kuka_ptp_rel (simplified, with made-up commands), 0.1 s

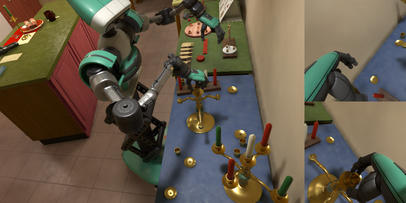R joints 92 54 -95 130 57 -65 58, 410 -75 283, -2 -1 -100, 90 43 -2, 36, tips 15 21 125, 24 72 125, 6 72 125, -10 40 59, -22 40 53. L joints 63 51 -41 117 63 -90 31, 479 166 400, 1 1 -100, -94 35 0, 73, tips 14 -3 124, 24 -91 126, 6 -91 125, -10 -40 66, -22 -39 59. Torso joints 342. Base. Camera 503 -861 1022, -29 65 -70, 96 20 -22

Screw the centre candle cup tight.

R: PTP_REL {A1 1.24, A2 0.60, A3 -1.39, A4 -2.58, A5 8.61, A6 4.43, A7 -14.64}
R: GRIP(37.0)
